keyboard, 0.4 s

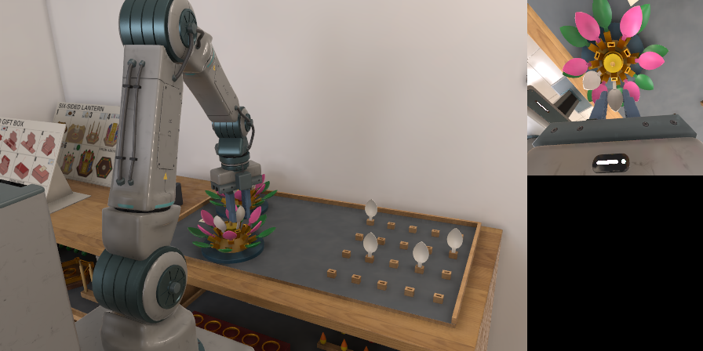R -81 449 1000, 1 100 0, 85 -1 53, 27. Base. Camera 568, -2 33 94, 100 5 0

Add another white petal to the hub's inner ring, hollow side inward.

> a1 f11 w3 x3
